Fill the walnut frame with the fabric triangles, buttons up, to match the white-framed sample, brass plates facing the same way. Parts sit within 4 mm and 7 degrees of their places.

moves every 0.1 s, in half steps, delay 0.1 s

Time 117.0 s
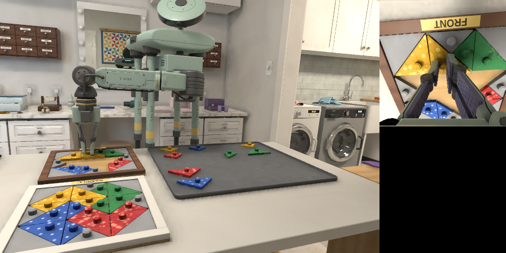C511 R414565462500600500595500531013e502507485

R500502500
hold
hold
R500502500500500500513
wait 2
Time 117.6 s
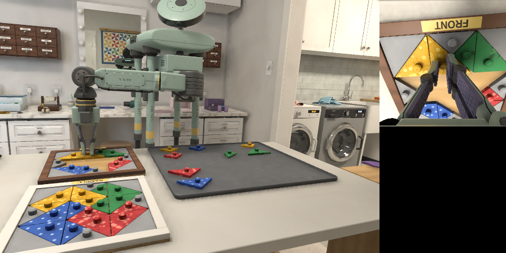C511 R414565462500600500595500531014e502507485

hold
hold
hold
R500492500
R500480500
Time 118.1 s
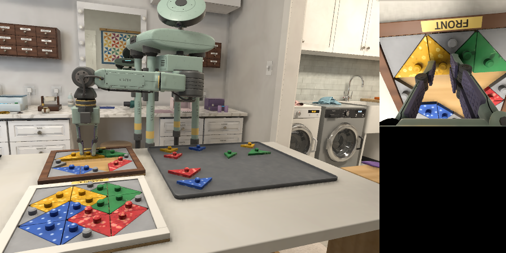C511 R414565462500600500595500531026e502507485

R513468505
R531460513
R556460521500502500500e555488509
R581466531
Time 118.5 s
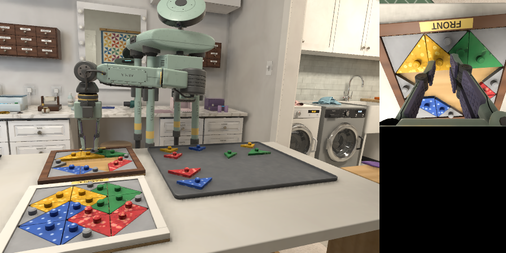C511 R417560463500600500595500531026e504504486

R596478537
R598486539
R600490541
R600494541
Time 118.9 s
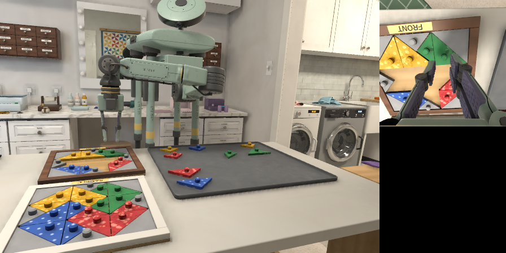C511 R435554470499600499595501530026e523503490

R600498541
R602502541
R600504539
R602508539502502498500
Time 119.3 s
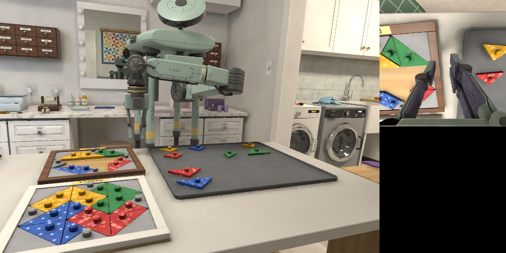C511 R456554479499600499595501530026e543503500

R596512537
R592518536
R571522529
R550528521
